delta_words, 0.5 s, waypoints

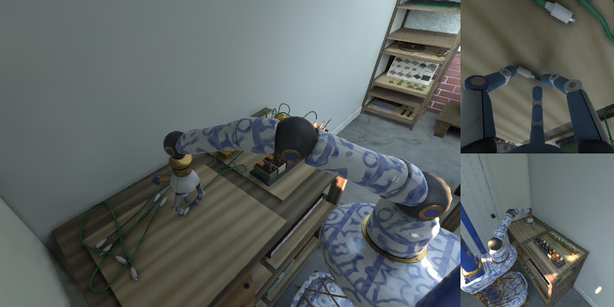R -161 660 556, 0 100 1, 44 -1 90, 35, tips 0 -46 147, 14 8 147, -13 8 147. Base. Camera 1537, -2 63 78, 100 3 0

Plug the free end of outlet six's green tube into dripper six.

R left 2 down 7 near 2 tipaway 0 open 1t500499499i500500500m499500500 B500500500
